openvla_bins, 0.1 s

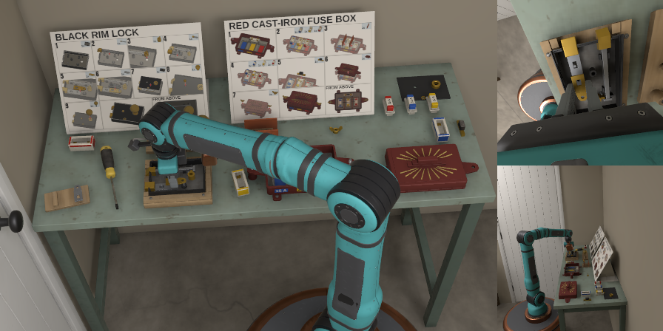R -199 37 1847, 6 62 78, -7 -78 62, 21. Camera 1521, -4 -62 -78

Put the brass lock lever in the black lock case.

129 129 129 128 127 129 1
